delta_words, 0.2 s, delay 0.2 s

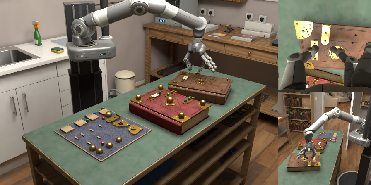R 363 620 1736, -1 100 0, 91 1 -41, 36, tips 0 -31 176, 30 125 157, 0 29 178, -30 124 157. Base. Camera 1616, 0 42 91, 100 0 0

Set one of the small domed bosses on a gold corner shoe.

R left 58 up 7 near 81 ccw 5 open 1t500499500i500500500m500501500r500500500 B500500500
